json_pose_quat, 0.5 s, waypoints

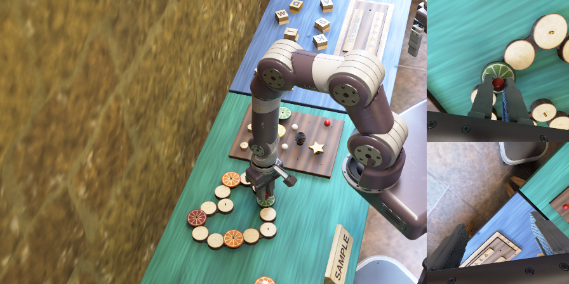R 313 -271 278, 0 0 -100, 0 100 0, 94. L 307 304 43, -1 0 -100, -4 100 0, 18. Base. Camera -465 890 1376, 57 -33 -75, -56 -83 -7
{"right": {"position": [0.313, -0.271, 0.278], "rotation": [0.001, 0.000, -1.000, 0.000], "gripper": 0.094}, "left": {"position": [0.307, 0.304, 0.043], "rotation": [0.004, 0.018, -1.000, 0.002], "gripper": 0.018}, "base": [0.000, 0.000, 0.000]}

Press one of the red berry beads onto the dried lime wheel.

{"right": {"position": [0.311, -0.272, 0.278]}, "left": {"position": [0.305, 0.304, 0.025], "rotation": [0.003, 0.018, -1.000, 0.002], "gripper": 0.000}}
